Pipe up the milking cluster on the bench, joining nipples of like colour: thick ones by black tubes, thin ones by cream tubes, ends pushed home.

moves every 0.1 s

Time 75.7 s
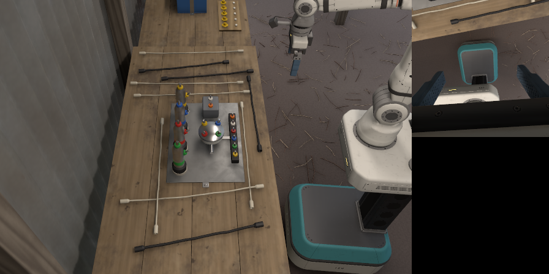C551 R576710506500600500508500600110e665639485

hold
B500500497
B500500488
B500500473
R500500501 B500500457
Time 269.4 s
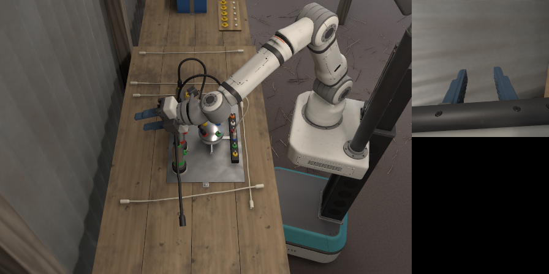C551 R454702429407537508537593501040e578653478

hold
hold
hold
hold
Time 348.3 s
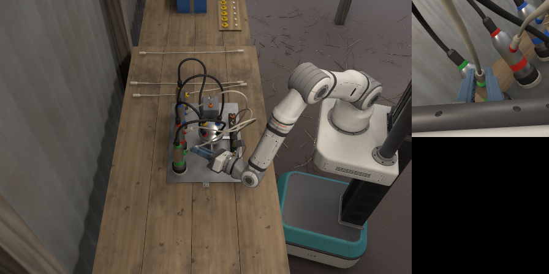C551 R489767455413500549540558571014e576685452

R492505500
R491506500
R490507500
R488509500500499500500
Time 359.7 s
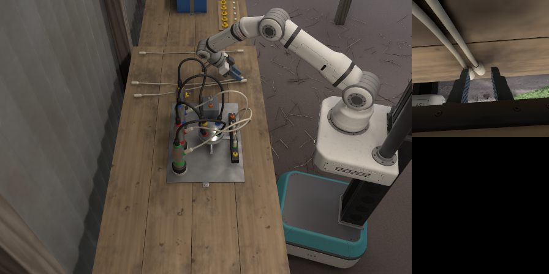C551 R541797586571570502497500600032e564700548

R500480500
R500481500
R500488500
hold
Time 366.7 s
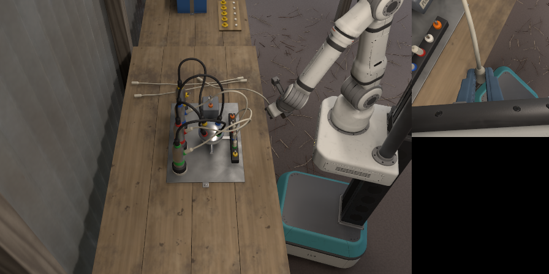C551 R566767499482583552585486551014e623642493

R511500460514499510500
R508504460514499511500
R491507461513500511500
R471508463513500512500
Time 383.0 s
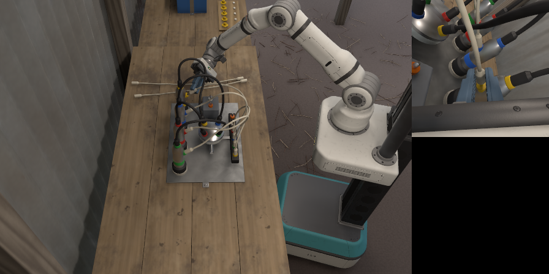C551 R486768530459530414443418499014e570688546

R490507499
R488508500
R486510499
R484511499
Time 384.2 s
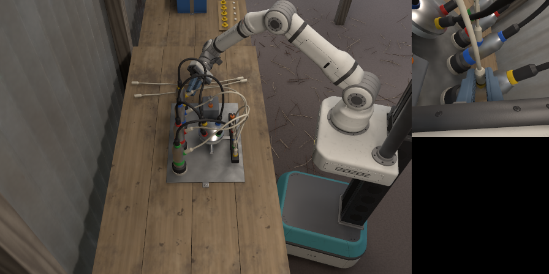C551 R483770530460529413443418499014e567692546

hold
hold
R503497500500500501510
R503497500500499501508
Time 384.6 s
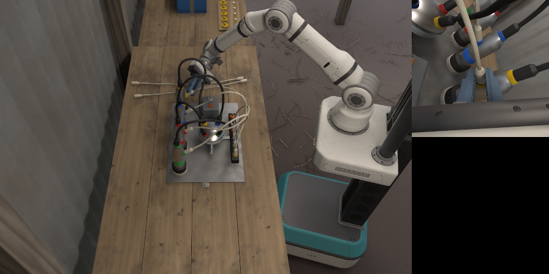C551 R483770530459530414443418499014e568691546

hold
hold
hold
hold
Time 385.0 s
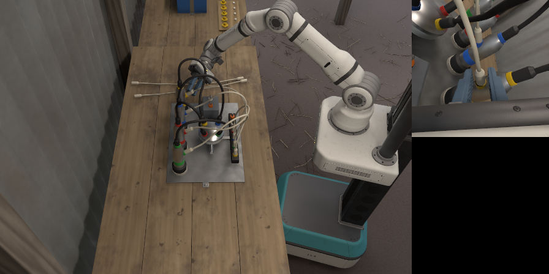C551 R484770530459530414443418499022e568691546

R500500500
hold
hold
R503497510
R505494521501500500510
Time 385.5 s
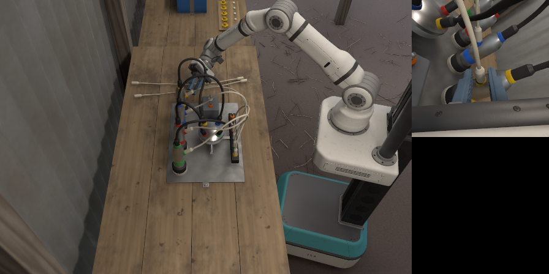C551 R485769533459530414443418498022e568691547

R500491530506500503500
R491489533511499506500
R481489529515498508500
R475492522516498509500
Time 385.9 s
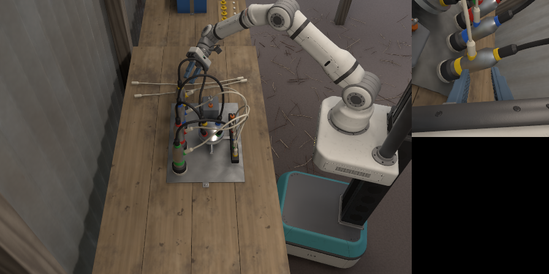C551 R479765545458540419451415483032e570691550

R472494516517498509500
R472495513517498509500
R473496511516498509500
R475497509516498509500
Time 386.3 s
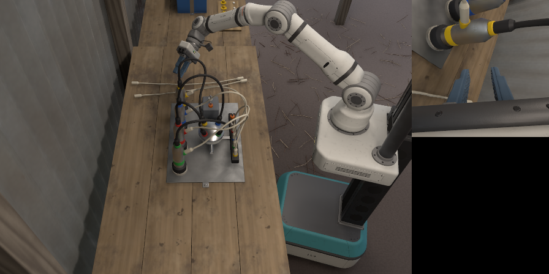C551 R468762551454553429463416461032e568694549

R475497508517498509500
R476497508517498509500
R476498508516498509500
R476499508516498509500
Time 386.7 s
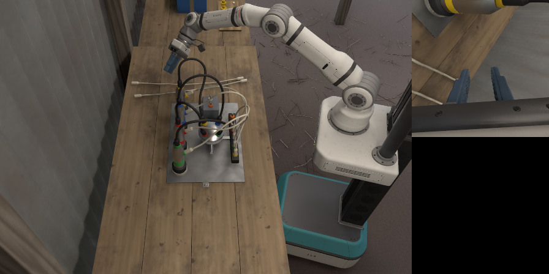C551 R457761554449563441475424440032e565695546

R476500507517498509500
R476501505517498509500
R476503505516498509500
R476504506516498509500
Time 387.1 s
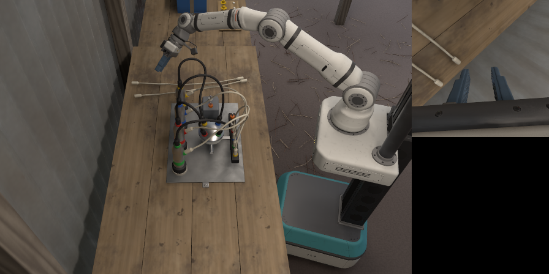C551 R447762557442568456487438422032e562698543

R476506505517498509500
R476508503517498509500
R476511502516498509500
R477514501516498509500
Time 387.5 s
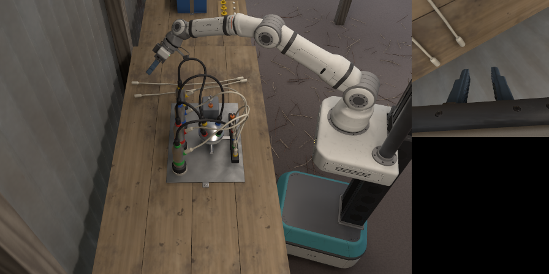C551 R437766558434569471496458409032e559702540

R478517500517498509500
R480519498517498509500
R480523497516498509500
R479525497516498509500
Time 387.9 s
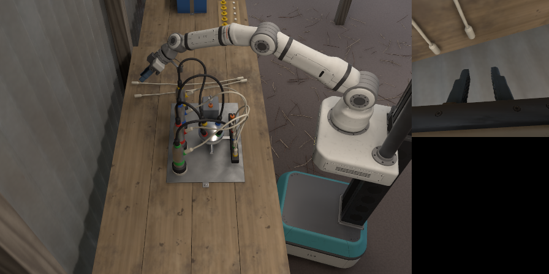C551 R428775557426566485503481402032e555707536

R480527496515498509500
R481526496513498508500
R486526497509499506500
R491523498506500503500
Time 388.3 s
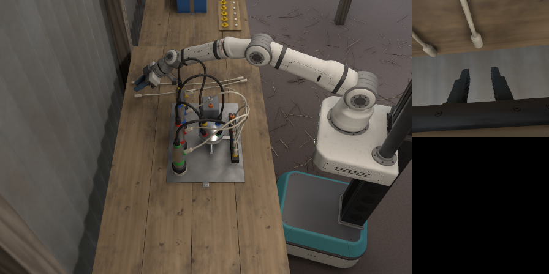C551 R421786556420560494506499400032e551718533

R496514499
R499504499501500501500
hold
hold
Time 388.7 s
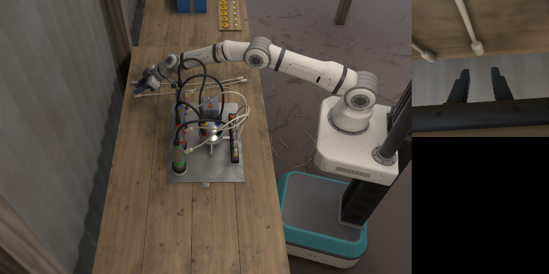C551 R420789556420559496506500400032e550721532

R501506500499495500500
R502512501499491500500
R503516502500493500500
R502515500500496500500
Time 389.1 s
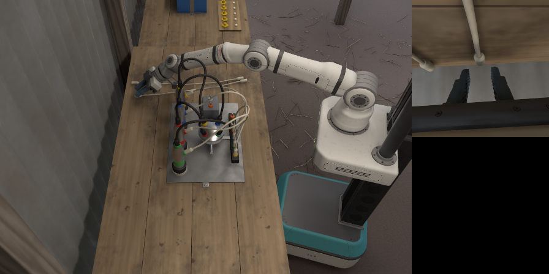C551 R421794556421560488515500401032e550726534

R501515499
R500514500
R500508500
hold
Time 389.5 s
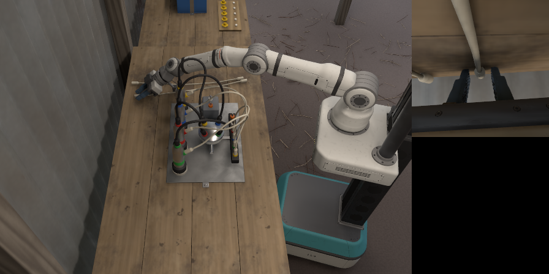C551 R421798556421560487516500401032e550730535

hold
R500500500500500500468
hold
hold
hold
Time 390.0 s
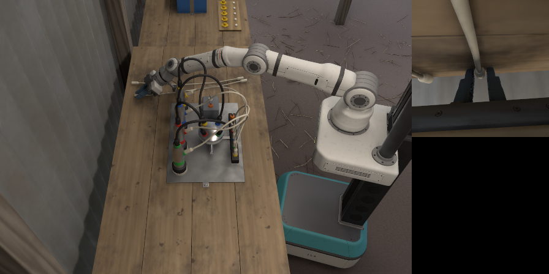C551 R421798556421560487516500401014e550730535

hold
hold
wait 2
R500487500
R500473500499500501500
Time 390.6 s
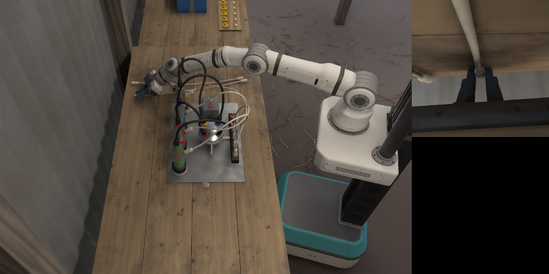C551 R421797556421560487516500401014e550729535

R499457500498502502500
R499450500496503503500
R498445500494503504500
R498443500492503505500
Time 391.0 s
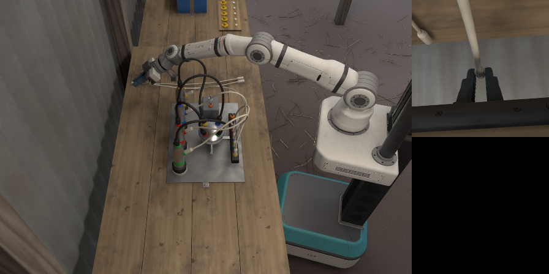C551 R420777556418555487512495401014e552715534

R497442500492503506500
R496441500491502507500
R497441499489501508500
R497441500488500510500
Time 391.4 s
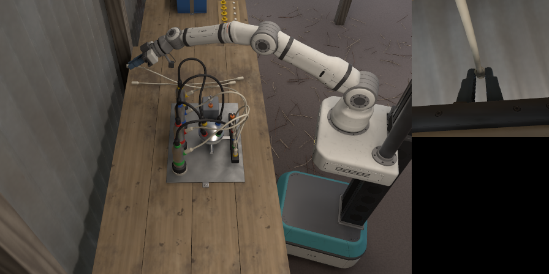C551 R419755556413546483510484402014e556705535

R497440500487499511500
R497441500486498511500
R497442500485497512500
R497446499485496512500
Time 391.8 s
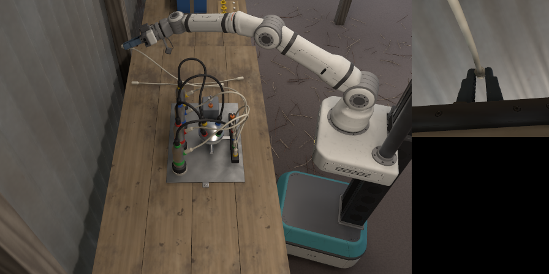C551 R418730556408528474516467407014e558701537

R498448500485495512500
R500450500485494511500
R507451499484493509500
R515455496483493506500
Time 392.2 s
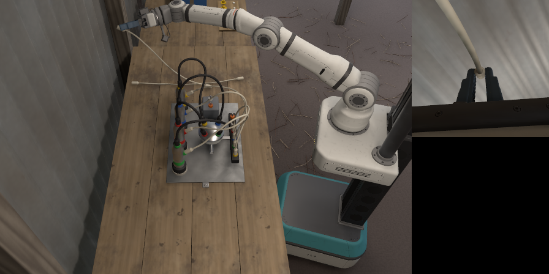C551 R419706555408504461531449420014e558704540

R526463495484493502500
R535473494485492498500
R540485493485492494500
R543495493486492491500
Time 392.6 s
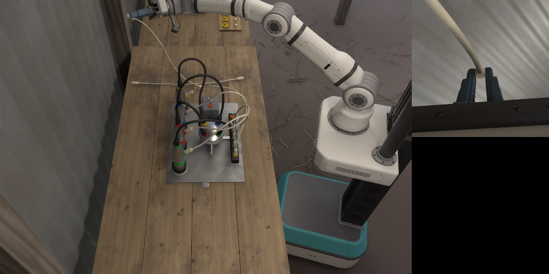C551 R432694553412495452538432438014e566688540

R545503493486492490500
R547507492486492489500
R547510492486493488500
R548510491486494486500
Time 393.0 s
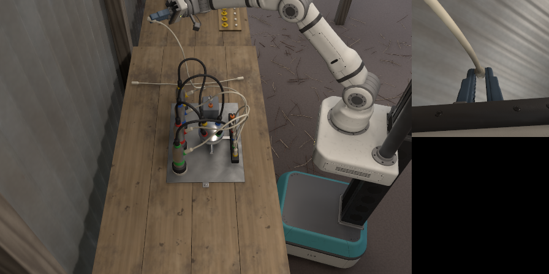C551 R451696550417496444532415458014e578673539

R549510491487496485500
R549510492488498485500
R547510492488499484500
R546510492489501484500
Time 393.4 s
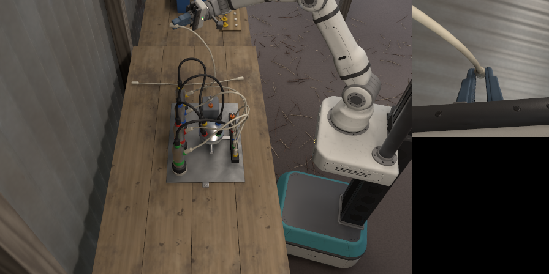C551 R469699547419501442517405474014e591661536

R545511493490503484500
R544511493490504483500
R542511494491505483500
R540512494491506483500
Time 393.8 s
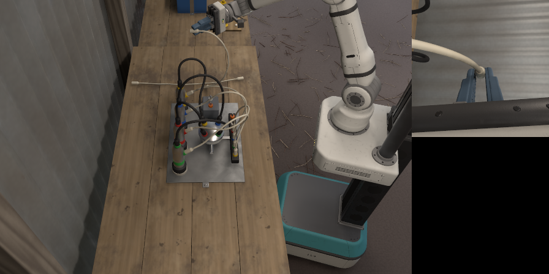C551 R490704544417513446490401491014e605651530

R538512495491508484500
R537512495492509484500
R536513496492509485500
R535514496492509485500
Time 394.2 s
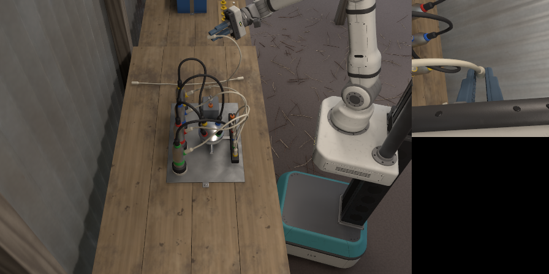C551 R506709542415525454468405507014e618644522

R534515497492510485500
R533516497492511486500
R532517498492511486500
R531518499492511486500
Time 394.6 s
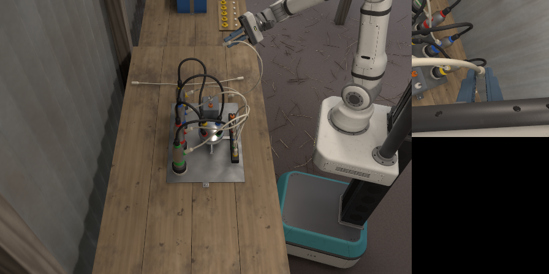C551 R521716541414537464453415525014e629641514

R531518499493512487500
R531519498493513487500
R531520498492513487500
R529522498491512488500
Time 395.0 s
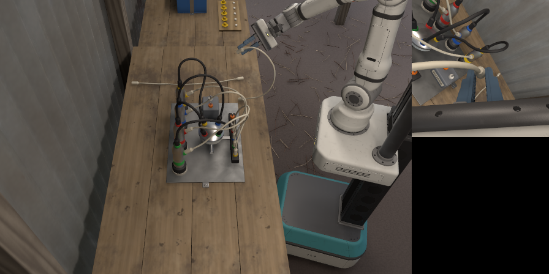C551 R534724540417550475445429544014e639639507

R527525496491512488500
R524528494491511487500
R519532491490510486500
R512536489489508486500
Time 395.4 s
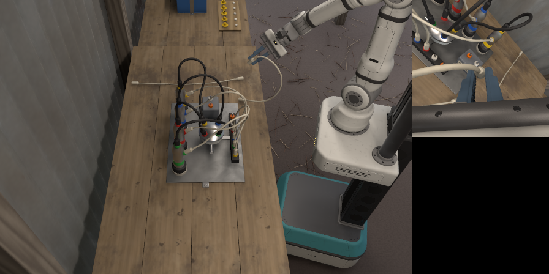C551 R544736538423561480442447562014e642639504

R503539485488506486500
R495541482488504485500
R485543479488502485500
R478543478489501486500
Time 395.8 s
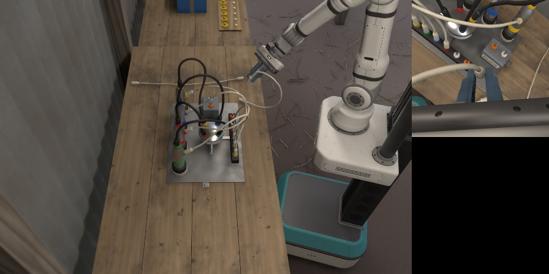C551 R542754531436572473438472574014e629641513

R474543477490500487500
R474542477490499489500
R476539480492499491500
R481535484494499492500
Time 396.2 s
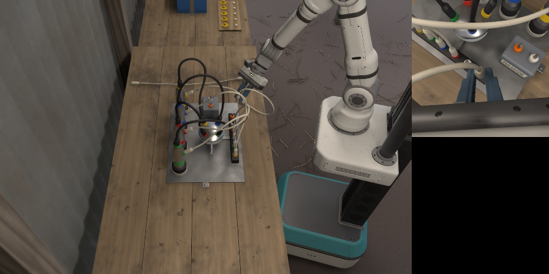C551 R531772521449577463435493576014e606649521

R489529490496500495500
R496524496498500498500
R499514499499500499500
R500505500
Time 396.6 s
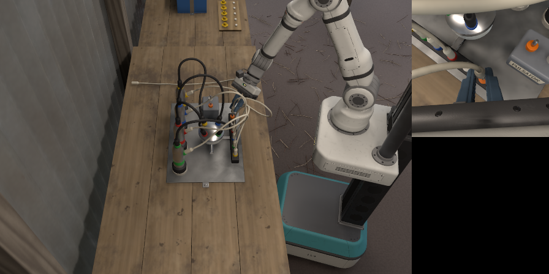C551 R528783519453578459434500575014e595655524

hold
hold
hold
hold
